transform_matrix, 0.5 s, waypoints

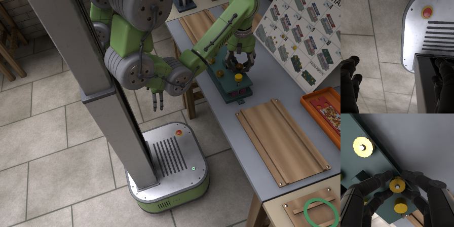R 396 -97 881, 0 0 -100, 80 -60 0, 14, tips 18 -15 146, 18 16 147, -18 15 147, -18 -16 147. L 66 215 525, -24 12 -96, -2 -99 -12, 126, tips 18 74 147, 18 -74 147, -18 -74 147, -18 74 147. Base. Camera 21 -769 1601, 7 62 -78, 94 -30 -15
right matrix: 0.596 0.803 -0.004 0.396 0.803 -0.596 -0.002 -0.097 -0.004 -0.002 -1.000 0.881; gripper: 0.014; thumb: 0.018 -0.015 0.146; index: 0.018 0.016 0.147; middle: -0.018 0.015 0.147; ring: -0.018 -0.016 0.147
left matrix: 0.970 -0.016 -0.244 0.066 0.015 -0.992 0.124 0.215 -0.244 -0.124 -0.962 0.525; gripper: 0.126; thumb: 0.018 0.074 0.147; index: 0.018 -0.074 0.147; middle: -0.018 -0.074 0.147; ring: -0.018 0.074 0.147
base: 0.000 0.000 0.000

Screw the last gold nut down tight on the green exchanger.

right matrix: 0.009 1.000 -0.002 0.396 1.000 -0.009 -0.004 -0.097 -0.004 -0.002 -1.000 0.889; gripper: 0.013; thumb: 0.019 -0.014 0.146; index: 0.018 0.014 0.147; middle: -0.018 0.014 0.147; ring: -0.018 -0.014 0.147
left matrix: 0.969 -0.016 -0.245 0.066 0.015 -0.992 0.123 0.215 -0.245 -0.123 -0.962 0.525
